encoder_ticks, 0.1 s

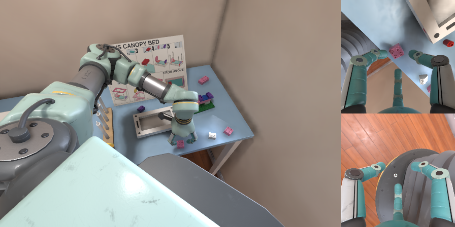R joints -9 15 -50 31 -142 50 95, -93 -237 426, -54 12 -84, 23 97 -1, 60, tips 0 -38 147, 33 19 147, -33 19 147. L joints 71 43 -102 121 -143 92 96, 371 182 844, 0 0 -100, 76 65 0, 50, tips 0 33 146, 28 -17 147, -28 -16 147. Torso joints 433. Base. Head 34 54. Camera 84 42 1459, 49 33 -81, 56 -83 0
1943,2215,1478,2398,428,2611,3127,60,0,-38,147,33,19,147,-33,19,147,2851,2536,892,3427,423,3093,3139,50,0,33,146,28,-17,147,-28,-16,147,433,0,0,2048,2435,2661

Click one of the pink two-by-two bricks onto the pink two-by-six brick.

1943,2215,1478,2398,429,2611,3127,60,0,-38,147,33,19,147,-33,19,147,2846,2533,889,3424,415,3089,3140,50,0,33,146,28,-17,147,-28,-16,146,433,0,0,2048,2435,2661
